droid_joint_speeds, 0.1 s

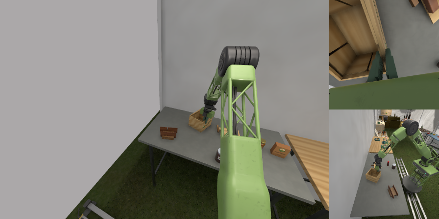R joints 8 45 98 0 37 37, 887 -117 88, 0 0 -100, -71 -70 0, 9. Torso joints 683. Base. Camera 29 199 775, 84 5 -54, 5 -100 0

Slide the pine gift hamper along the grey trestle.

[-0.09, -0.09, 0.25, 0.00, -0.16, 0.53, 1.00, 0.000, 0.000, 0.000, 0.00]
